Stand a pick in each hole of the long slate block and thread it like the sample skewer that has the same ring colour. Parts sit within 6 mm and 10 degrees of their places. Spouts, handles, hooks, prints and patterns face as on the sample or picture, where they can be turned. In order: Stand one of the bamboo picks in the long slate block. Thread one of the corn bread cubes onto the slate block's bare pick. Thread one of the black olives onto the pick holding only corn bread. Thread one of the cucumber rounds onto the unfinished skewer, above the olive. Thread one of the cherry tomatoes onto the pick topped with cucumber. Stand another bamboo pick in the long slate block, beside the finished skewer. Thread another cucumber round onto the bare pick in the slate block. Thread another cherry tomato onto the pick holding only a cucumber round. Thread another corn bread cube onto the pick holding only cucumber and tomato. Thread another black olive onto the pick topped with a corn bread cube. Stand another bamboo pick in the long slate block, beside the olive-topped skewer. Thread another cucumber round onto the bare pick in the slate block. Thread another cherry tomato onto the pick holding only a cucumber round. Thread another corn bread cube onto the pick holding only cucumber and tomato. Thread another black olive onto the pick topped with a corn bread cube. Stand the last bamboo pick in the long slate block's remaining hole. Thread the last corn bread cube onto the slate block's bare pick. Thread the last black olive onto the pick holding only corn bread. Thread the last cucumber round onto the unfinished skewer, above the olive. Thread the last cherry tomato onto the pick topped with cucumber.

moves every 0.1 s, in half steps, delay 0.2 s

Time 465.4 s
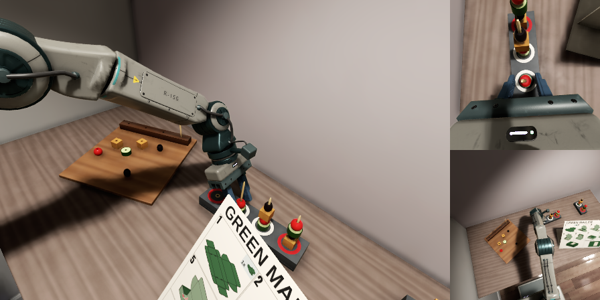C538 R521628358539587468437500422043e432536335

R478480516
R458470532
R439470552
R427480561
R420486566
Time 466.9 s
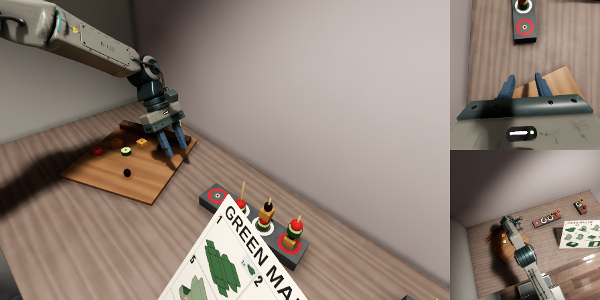C538 R472619400539586469438500421043e403527355

R420506566
R423506566
R427510561
R443512549
R460514533500498500500
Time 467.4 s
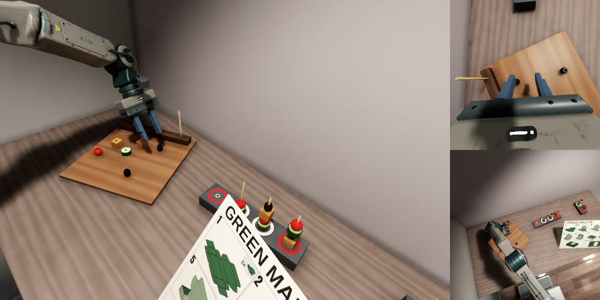C538 R451620419539587470439500421043e394534364

R480514517
R493512505
hold
hold
hold
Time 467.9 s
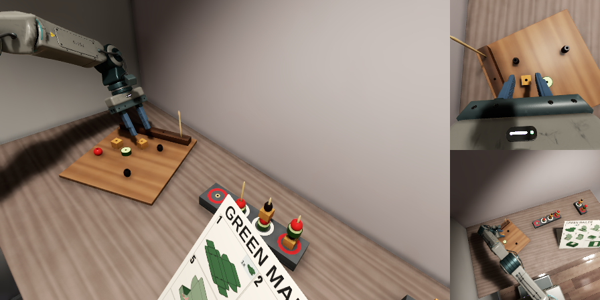C538 R443624425540587470440500420043e391539367

R501518498
R501536498
R501546498
R500542500
R501532498
